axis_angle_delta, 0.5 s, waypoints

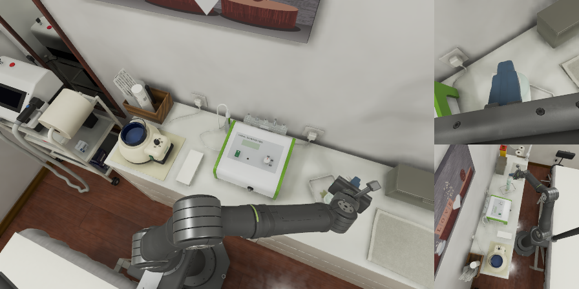R 476 -570 281, 78 -29 -55, -35 -94 0, 0. Camera 77 -305 1114, 39 24 -89, 38 -92 -9

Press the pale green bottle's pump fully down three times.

position: -0.1 -0.1 -2.7; rotation: 0.26 0.89 0.38 0.3; gripper: 0.0
